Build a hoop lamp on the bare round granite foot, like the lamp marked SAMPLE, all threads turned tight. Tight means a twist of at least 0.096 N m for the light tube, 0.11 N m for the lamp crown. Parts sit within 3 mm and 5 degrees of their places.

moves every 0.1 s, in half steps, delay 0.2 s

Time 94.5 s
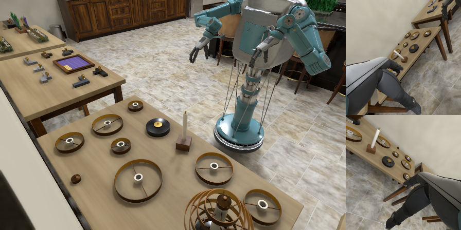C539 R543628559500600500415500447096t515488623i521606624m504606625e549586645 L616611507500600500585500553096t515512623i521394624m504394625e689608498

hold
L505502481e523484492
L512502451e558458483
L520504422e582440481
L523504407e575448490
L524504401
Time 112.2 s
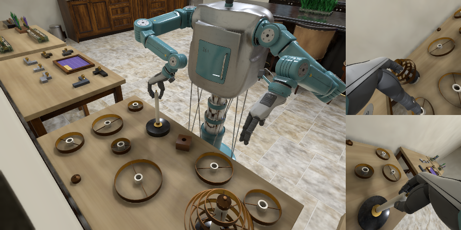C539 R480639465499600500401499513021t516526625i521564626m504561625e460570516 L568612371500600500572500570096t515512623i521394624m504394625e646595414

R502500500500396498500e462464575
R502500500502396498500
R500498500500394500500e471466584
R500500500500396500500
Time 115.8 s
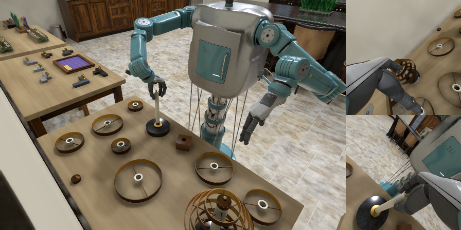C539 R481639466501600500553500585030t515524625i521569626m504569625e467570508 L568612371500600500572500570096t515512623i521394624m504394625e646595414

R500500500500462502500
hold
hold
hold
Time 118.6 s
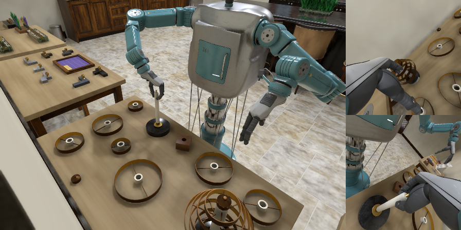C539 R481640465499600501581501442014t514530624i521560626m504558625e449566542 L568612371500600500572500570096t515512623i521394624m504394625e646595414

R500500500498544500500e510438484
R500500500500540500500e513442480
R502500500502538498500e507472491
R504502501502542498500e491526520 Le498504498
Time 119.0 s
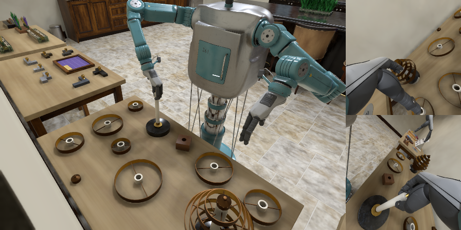C539 R480640465499600500544500410014t515530624i521560626m504558625e451551542 L568612371500600500572500570096t515512623i521394624m504394625e646595414

R502502502502560500500e481580544
R500502500500580500500
R498502498498594500500
R498500498500602500500
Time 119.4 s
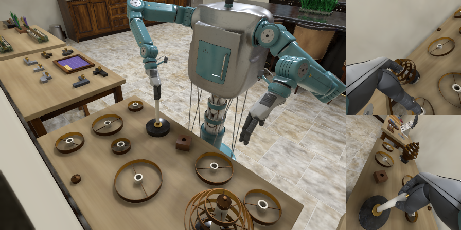C539 R481640465500600501516501401014t513530624i521559626m503558625e449557546 L568612370500600500572500570096t515512623i521394624m504394625e646595413

R498500500500608500500t506516495
R498500500500610502500e523540419
R500500500500610502500e531524406
R500500500500610502500e539522405
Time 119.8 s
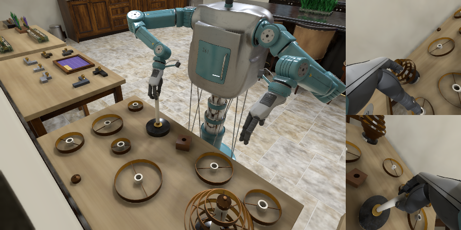C539 R480640465501600500447501415014t514530624i521560626m504558625e449571542 L568612371500600500572500570096t515512623i521394624m504394625e646595413

R500500500502610502500e542518410
R500500502502610500500e546490411
R500500502502610500500e547466417
R500500502502608500500e544480434
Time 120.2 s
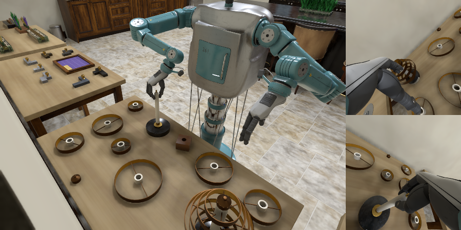C539 R480640465501600499403500478014t515530624i521560626m504558625e456575524 L568612371500600500572500570096t515512623i521394624m504394625e646595413

R502500502502582500500e532498458
R502500500502540500500
hold
hold
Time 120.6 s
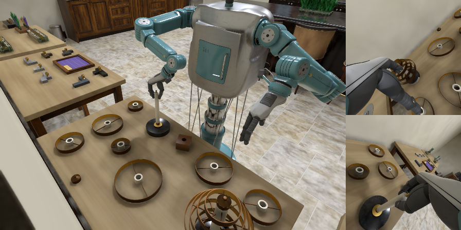C539 R480640465500600499412501547014t515530624i521560626m504558625e464571511 L569612371500600500572500570096t515512623i521394624m504394625e646595414

Rt503512497i500491497m501497499
R500500500502498500500t501503499i500497499m500499499
R500500500502484500500t500499500i500501500m500501500
R502500500502466498500t500499500i499501500m500501500
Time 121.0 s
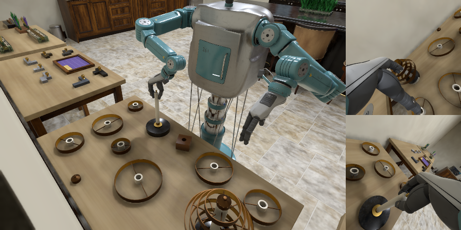C539 R480640465500600499414500551015t515529624i521560626m504558625e465571510 L568612371500600500572500570096t515512623i521394624m504394625e646595414

R502500498502436498500t500498500i500502500m500502500e483476519
R500500498502410500500t500498500i500502500m500502500
R500500500500398500500t500494500i500508500m500509500
R502500500500396500500t500496500m500510500e463462559
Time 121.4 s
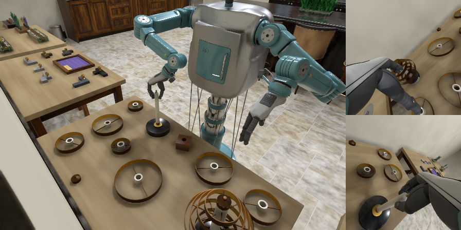C539 R480640465500600500402500519019t515528624i521562626m504560625e463569512 L568613371500600500572500570096t515512623i521394624m504394625e646595414

R502500502500396500500t500499500i500505499m500507500
R502500500500396500500i500501499e464466577
R500500500502396498500
R500500500502396498500e476470577
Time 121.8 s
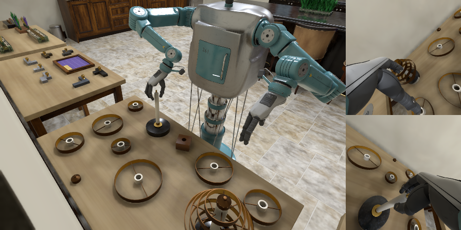C539 R480640465500600500422500438030t515524624i521569625m503569625e454560528 L568612371500600500572500570096t515512623i521394624m504394625e646595413

R500500502500396498500m501499500e480484576
R502500500500400500500
R500498500498422500500
R498498498498446498500
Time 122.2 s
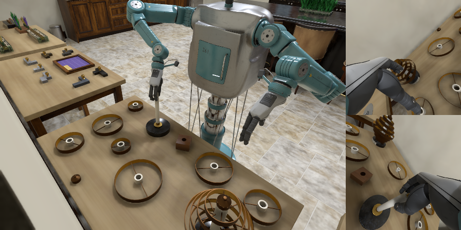C539 R481640465500600501478501403029t515525624i521569625m504569625e450556540 L568612371500600500572500570096t515512623i521394624m504394625e646595413

R500500498500460498500
R500500498502462498500
R500500500502462500500e529442455
R498498498500468502500e518470473
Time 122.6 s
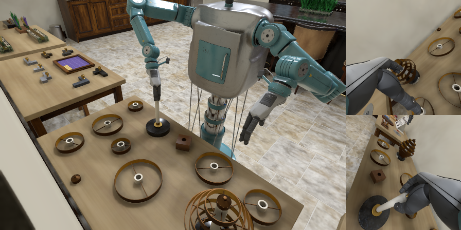C539 R481640465500600500518500402029t515525624i521569625m504569625e451548541 L568612371500600500572500570096t515512623i521394624m504394625e646595413

R498500498498476500500e500504498
R502502500500482498500
R502500500500482498500
R500500502500482500500
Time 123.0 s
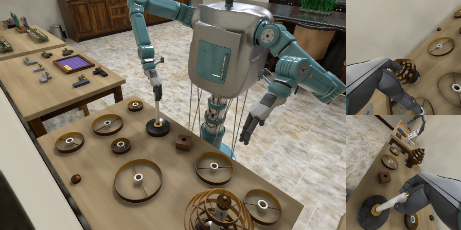C539 R481640465500600500540500408029t515525624i521569625m504568625e453544537 L568612371500600500572500570096t515512623i521394624m504394625e646595413

R500500502500482500500
R502500500500482500500
R500500500500482500500e491538518
R500500500500482500500
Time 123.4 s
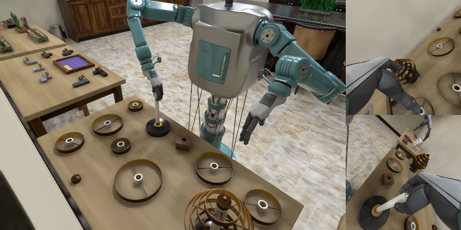C539 R481640465500600500551500414029t515525624i521569625m504568625e450554543 L568612371500600500572500570096t515512623i521394624m504394625e646595413

R500500500500482500500
R500500500500484500500e497532505
R498500500500484500500
R498502502500460500500
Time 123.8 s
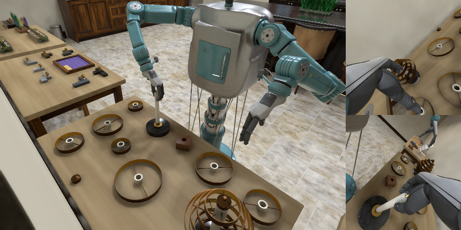C539 R481640465500600500561500421029t515525624i521569625m504568625e449559544 L568612371500600500572500570096t515512623i521394624m504394625e646595414

R500500502500426500500
R502500500500402500500
R500500500500396500500
R500500502500394500500e531518414
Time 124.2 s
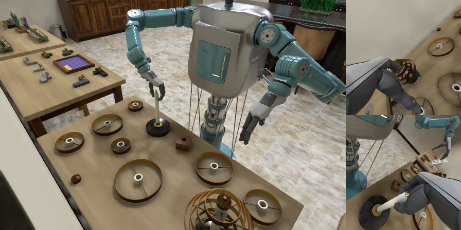C539 R481640466500600500591500458029t515525624i521569625m504568625e450570539 L568612371500600500572500570096t515512623i521394624m504394625e646595413

R500500502500394500500
R500500500500394502500
R498502500500394502500e549492415
R498500500500394502500
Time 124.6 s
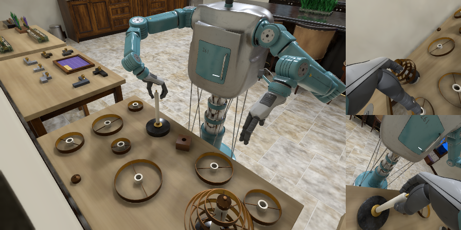C539 R481640466501600500594500533029t515525624i521569625m504568625e457573521 L568612371500600500572500570096t515512623i521394624m504394625e646595413

R496498501500394502500e546482436
R496500501500394502500
R496500499498396502500
R498500500500422502500e520484476
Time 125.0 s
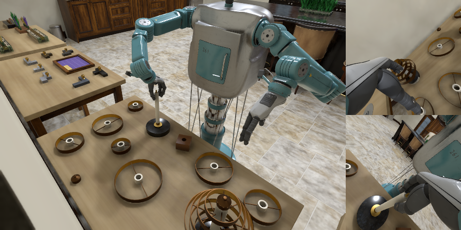C539 R480640466501600500544500590029t515525624i521569625m504568625e467571508 L568613371500600500572500570096t515512623i521394624m504394625e646595413

R500500500500462502500
hold
hold
hold
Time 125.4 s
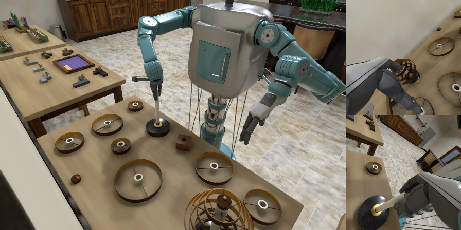C539 R480640466500600500510500600029t515525624i521569625m504568625e469569505 L568612371500600500572500570096t515512623i521394624m504394625e646595413

R500500500t500505500i500496500m500495500
R498502500500502500500
Rt500505500i500496500m500495500
R498500500500502500500t500504500i500496500m500495500
Rt500499500i500496500m500495500
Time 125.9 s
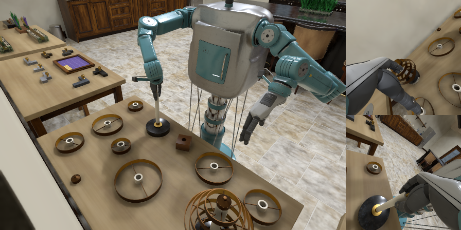C539 R480640466500600500511500599021t515529624i521565625m504564625e469569505 L568612371500600500572500570096t515512623i521394624m504394625e646595413

R500500502i500496500m500495500
R500500502500502502500i500496500m499500500
Ri500495500m500501500
Ri500495500
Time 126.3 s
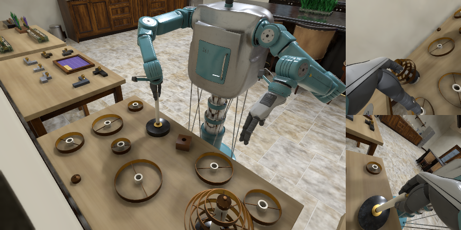C539 R480640466500600500512500599018t515527625i521561625m504560626e469569505 L568612371500600500572500570096t515512623i521394624m504394625e646595413

R500500498500508500500t501507499i500498499m500497499
R502500500500544498500t501511498i500496498m500495499
R502502500500584498500i500495498
R500502500500604500500t501511497i500493497e468512538
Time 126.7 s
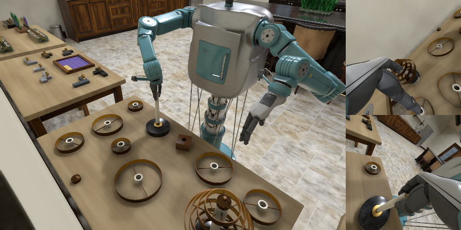C539 R480640466499600500518500598016t515528625i521560626m504560625e469569505 L568612371500600500572500570096t515512623i521394624m504394625e646595413

R500502500500608500500m500496498
R502500500500608500500t502512497i499492497e454502564
R502500500500608500500t502513496i499491497m500495498
R500500500500606500500t502515496i499490497e453496585
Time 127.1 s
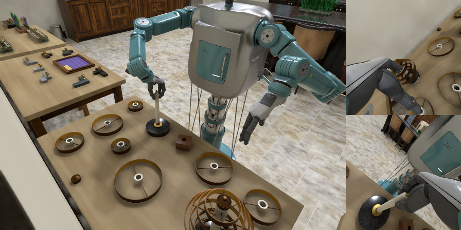C539 R480640466499600500580500560014t514530624i522560625m504559625e463572513 L568612371500600500572500570096t515512623i521394624m504394625e646595413

R500500500500606498500t502512496i499492497
R500500498500608498500t502510497m501496498e464486591
R500500498500606500500t502512497
R500500498498600500500t502514496i499491497m501495498e481464568
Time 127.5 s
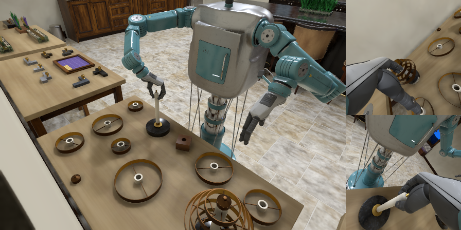C539 R480640466500600501599500486014t514530624i521560625m504559625e453571530 L568612371500600500572500570096t515512623i521394624m504394625e646595413

R500502498498594500500t502515496i499490497
R498500498500578500500
R498500498500560498500
R500500498500548500500
